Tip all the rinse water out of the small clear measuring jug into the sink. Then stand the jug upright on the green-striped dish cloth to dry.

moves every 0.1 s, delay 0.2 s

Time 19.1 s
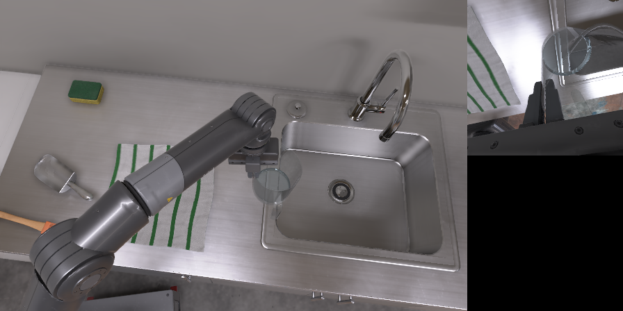C566 R514711329505599485600494497005e435649272

R547496466487491498500
R548495465484491497500
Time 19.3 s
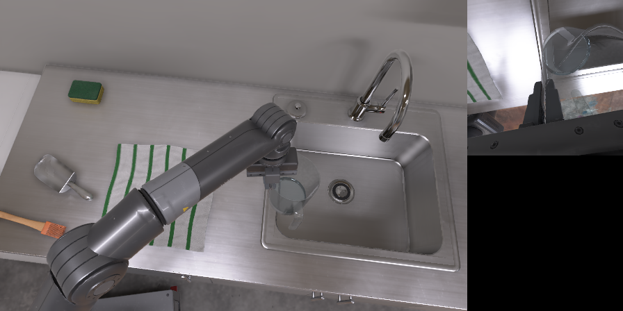C566 R524710322506598481600494504005e440652270

R546495466483491497500
R544496469483491497500
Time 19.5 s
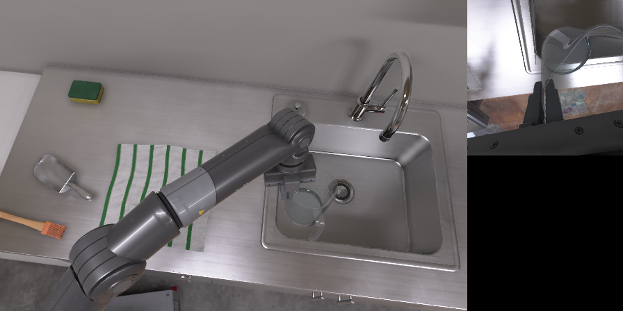C566 R534709315509596472599494511005e446658271

R539497472482491496500
R535499476482491495500
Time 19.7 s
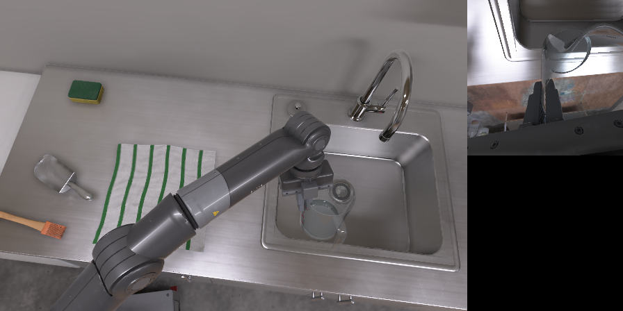C566 R544709308513591461598494519005e453666273

R528499482482492494500
R522500486482493494500
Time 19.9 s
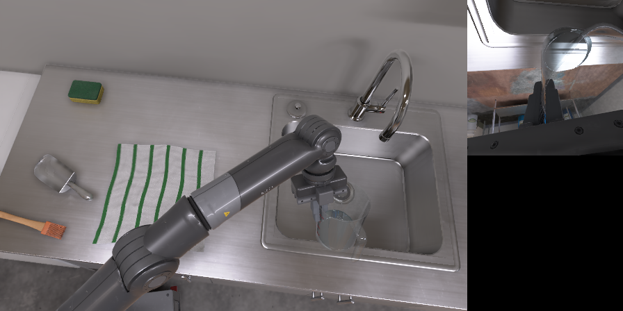C566 R552708302518585451596495526005e458674275

R514501492481494493500
R508503496482495493500
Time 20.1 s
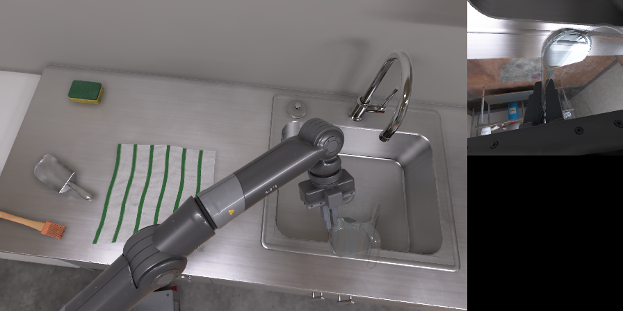C566 R558709298524578442595495532005e461681277

R502505501482496493500
R500505503482498493500
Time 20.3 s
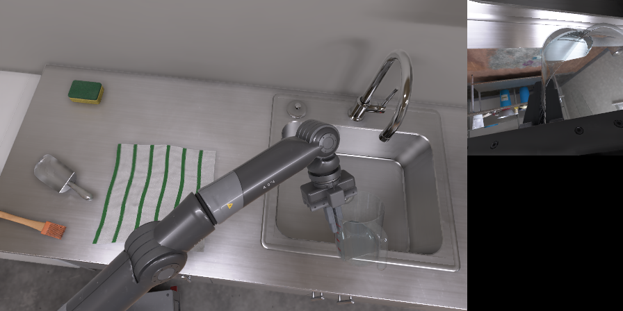C566 R560709296530568433593495536005e461683279

R498507505482499493500
R498508506483500493500
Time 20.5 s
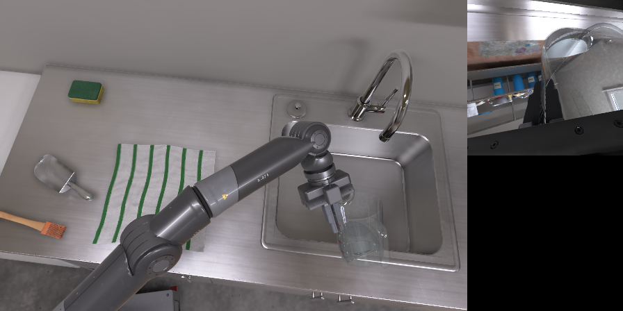C566 R561710296534557426592496539005e458683282

R497508507483500493500
R498509507484500493500
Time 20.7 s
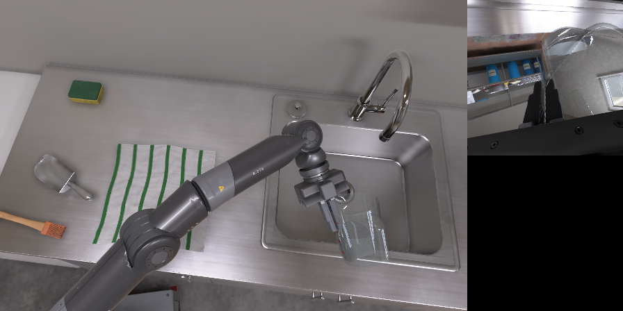C566 R560712297537545419592497540005e457686286

R497509507485500493500
R497510507485500494500
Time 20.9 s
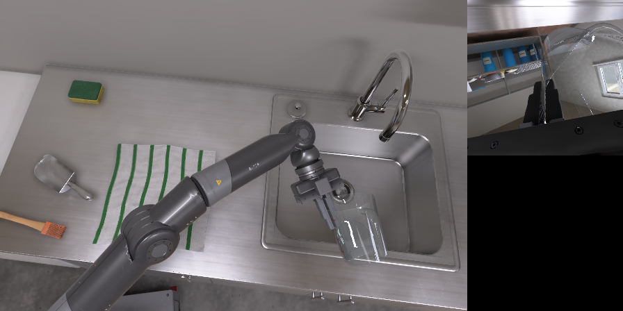C566 R560714299539534414591497540005e456691290

R497510506486500494500
R497509507487500494500
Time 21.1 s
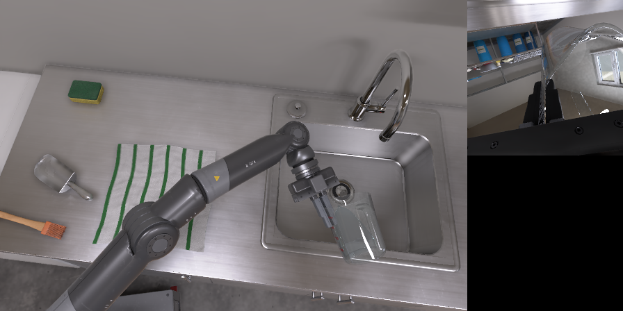C566 R559716300540523411591498541005e455695292

R497505507487500495500
R497503508487500495500
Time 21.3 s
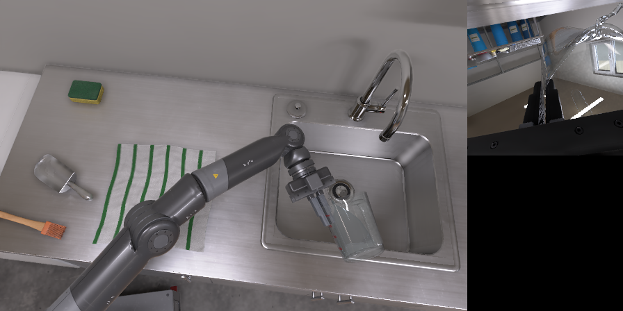C566 R559718301541512410591498541005e454700295

R497497508487500494500
R497492508487500494500
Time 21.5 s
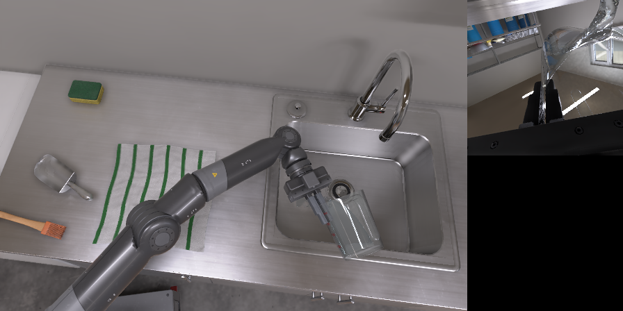C566 R558720303541502409591499541005e454704297

R497486508487500494500
R496482509487500495500
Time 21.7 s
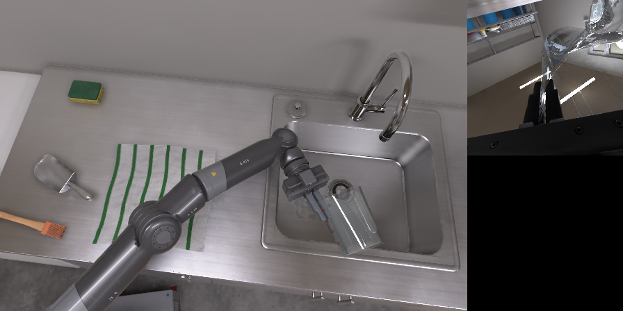C566 R558719305541492409591499541005e454709298

R496478509487500495500
R496477508487500495500
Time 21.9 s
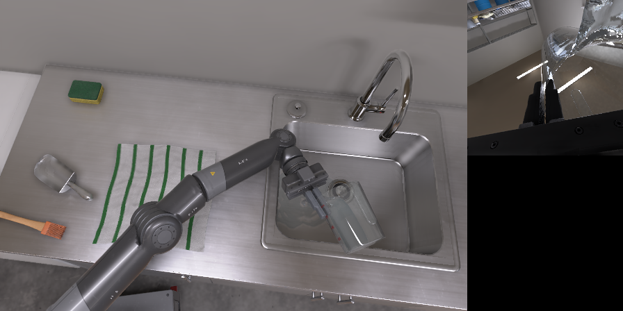C566 R557716306541482410591500541005e454712298

R497478507488500495500
R497480507490500496500
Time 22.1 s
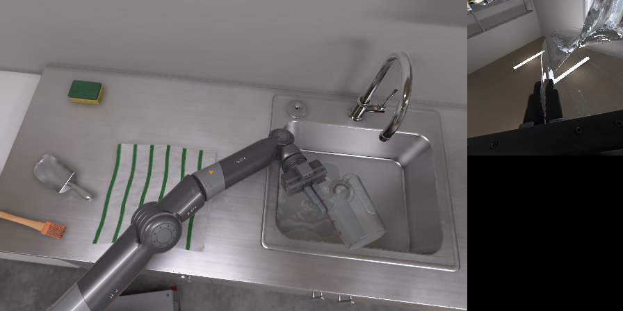C566 R556711308540473413591501542005e454714299

R498486505493500497500
R499491503496500498500
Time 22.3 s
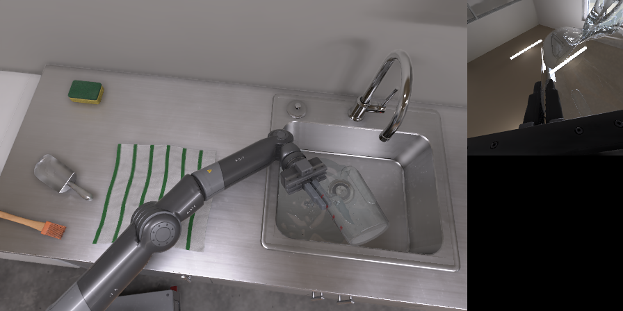C566 R556707310539465415591501542005e453714299

R500496501
hold
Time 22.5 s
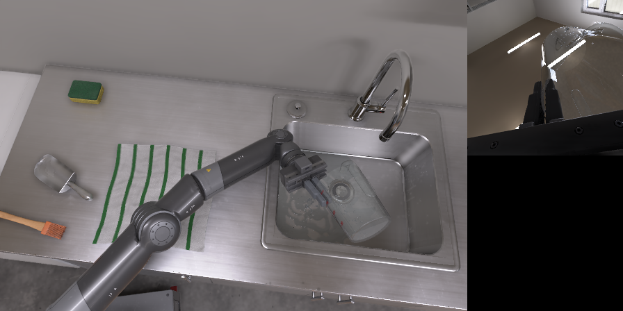C566 R555704311539460417591502542005e453715300

hold
hold
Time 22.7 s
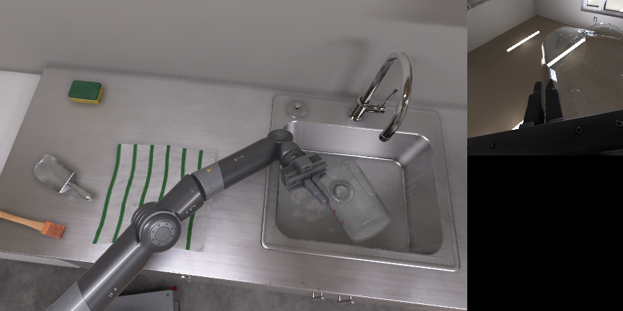C566 R555704311539460417591502541005e453715299

hold
hold
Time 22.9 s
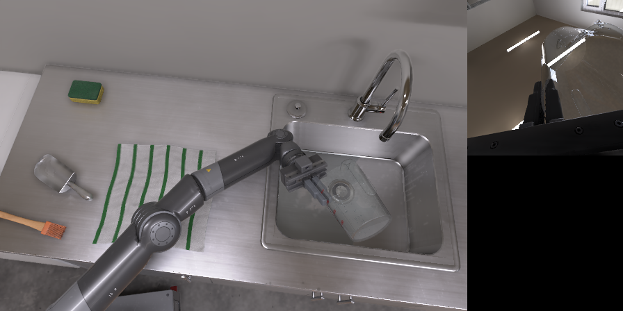C566 R555704311539460417591502541005e453715299

R500504498501500500500
R501510496504500501500
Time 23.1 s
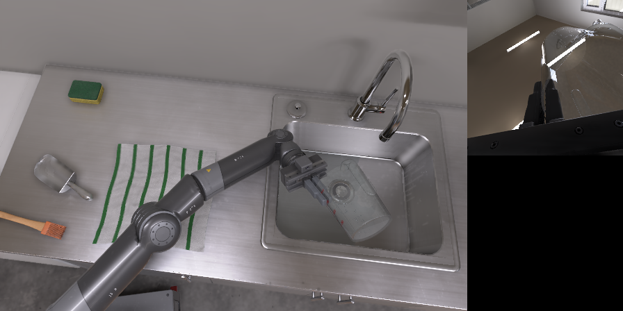C566 R555704311539460417591502541005e453715299

R503517493508499503500
R504523490513499505500
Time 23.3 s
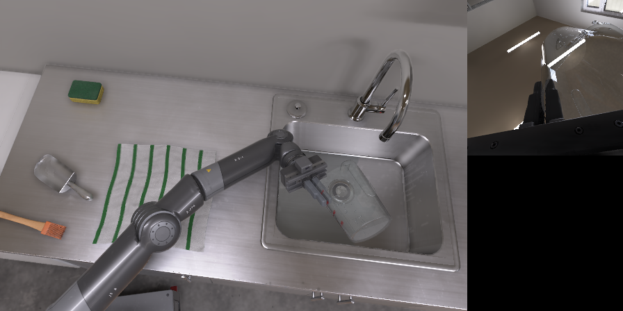C566 R555705311539461417591502541005e453715300

R504525488516498506500
R505523486517497507500
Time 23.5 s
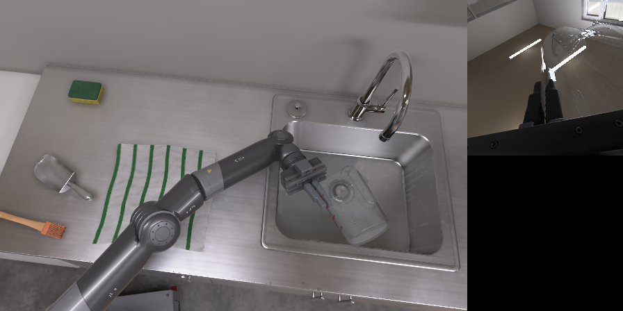C566 R556709309540468414591501542005e453714300

R504518487517496507500
R503512487517497507500
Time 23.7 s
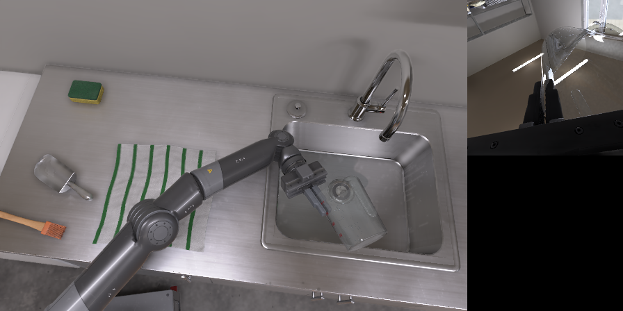C566 R557715306543480412590500544005e452711300

R499505489518497507500
R493498491518496508500
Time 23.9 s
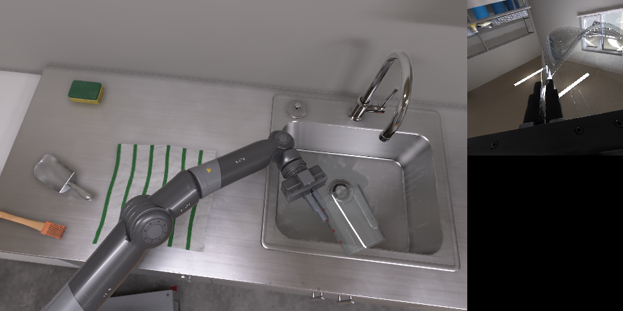C566 R558718304546494411589500546004e450704300

R482493495517495508500
R472491497517496508500
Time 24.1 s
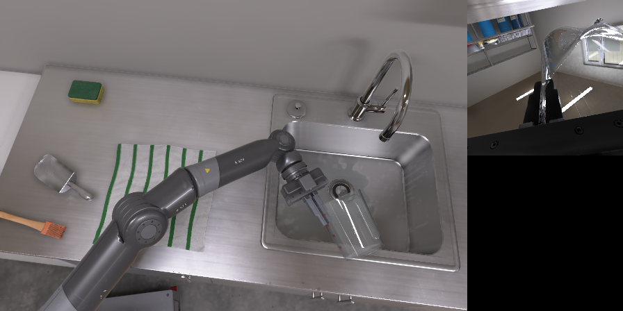C566 R557719301548508412588499548004e448696299

R463490499517496508500
R458489501517497509500e469441476
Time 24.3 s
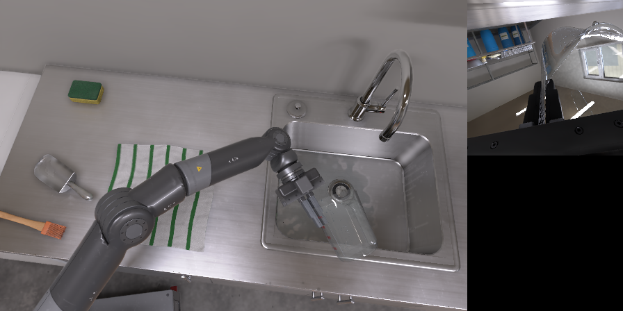C566 R553718301550521416586498551005e443684297

R455490503516497509500
R455491503516497509500
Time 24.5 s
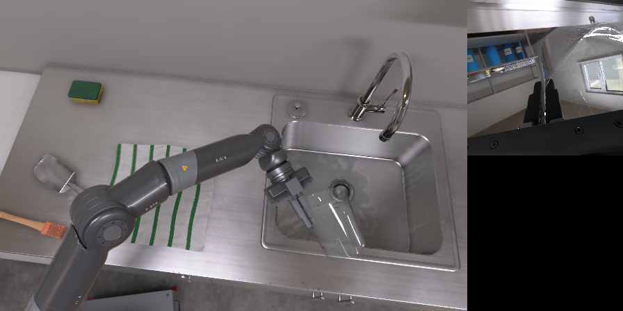C566 R545716301551534421585497553005e436672294

R454492505516496510500
R454493505516496510500
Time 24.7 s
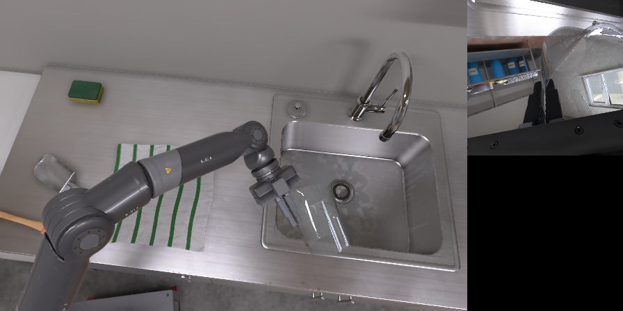C566 R535714301550547427584496555005e430660288

R453495506516497510500
R452496508516497510500
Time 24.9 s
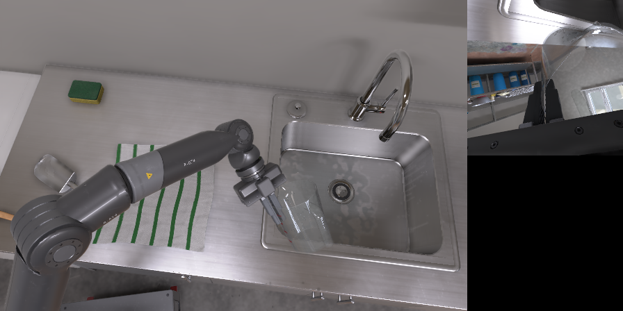C566 R525712302548559435582496557005e424651282

R452497509516496511500
R452499509516496511500
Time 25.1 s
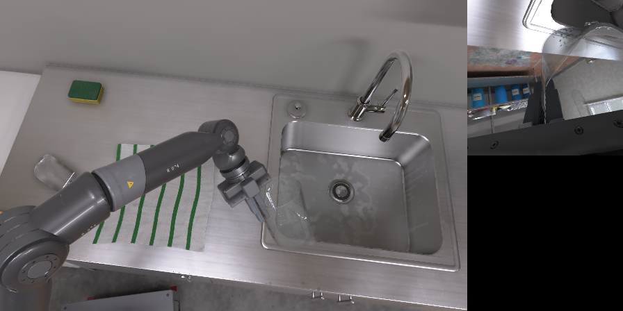C566 R515712304545569443581495558005e418643275

R451500510515496511500
R450501511515497511500
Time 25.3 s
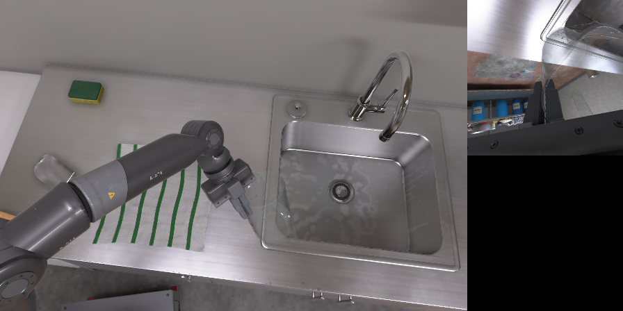C566 R505711306541579453580495560005e413637268

R450503512515497512500
R450504513515496512500
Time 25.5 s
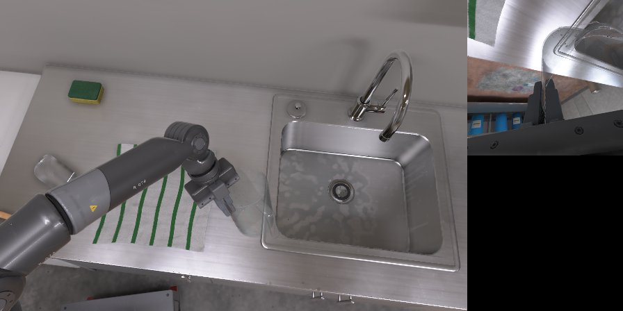C566 R495711308535586463578494562005e409632260

R449504514514496511500
R449504513513496510500
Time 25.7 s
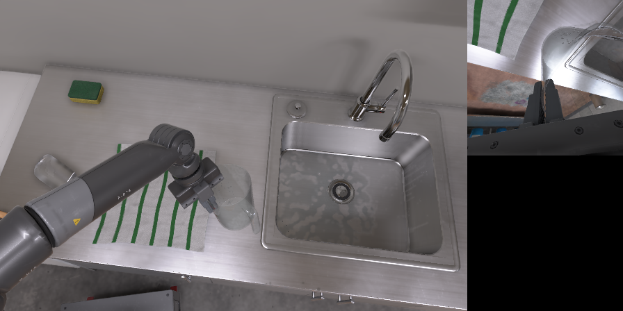C566 R484712310528592474577494563005e406629254

R449504513510496509500
R450503512507496507500
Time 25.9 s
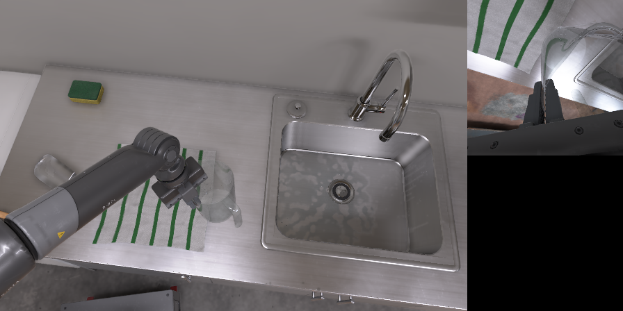C566 R473713313522596484576494565005e402626248

R451503511504496504500
R453503510502496501500
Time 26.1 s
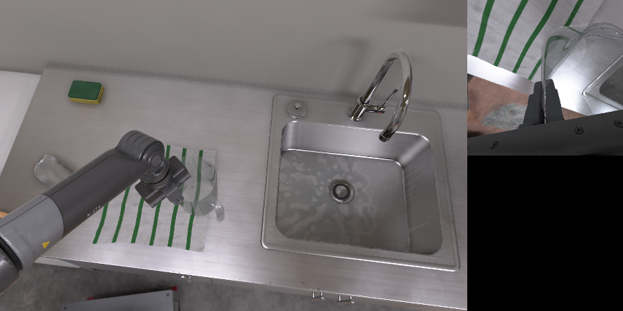C566 R463714316516598491574494566005e399625243

R458506508500497500500
R464510507500497500500
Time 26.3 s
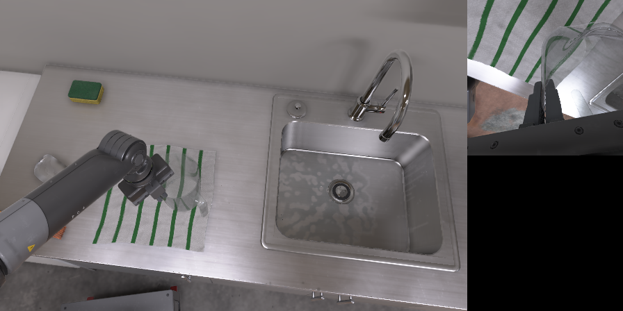C566 R453715318514599494573494568004e397624240

R473514506
R480514504500498500500
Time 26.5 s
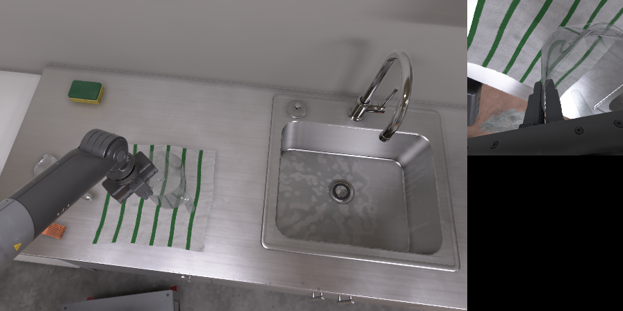C566 R444716320515599494571494570004e394623238

R489514502
R495512501
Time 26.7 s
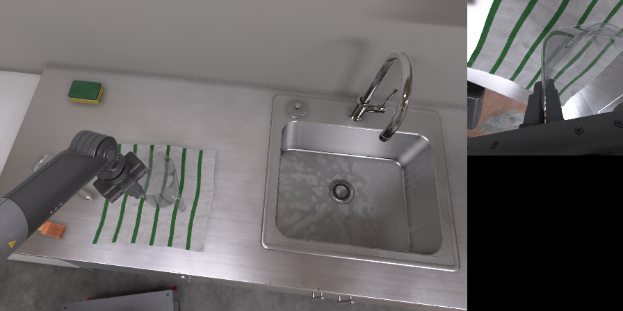C566 R439719321515599494570494571004e393623238

R499510501
R500507500501500500500
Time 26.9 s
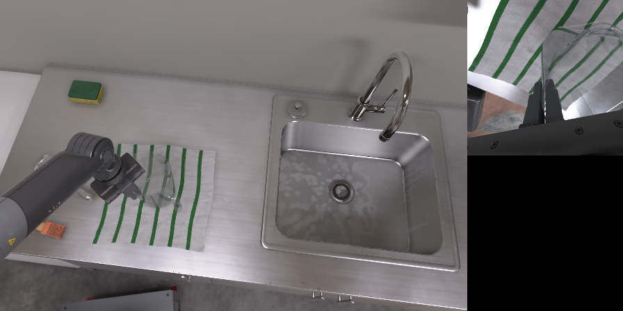C566 R437723321515599494569494572004e393623239

R501505500
hold
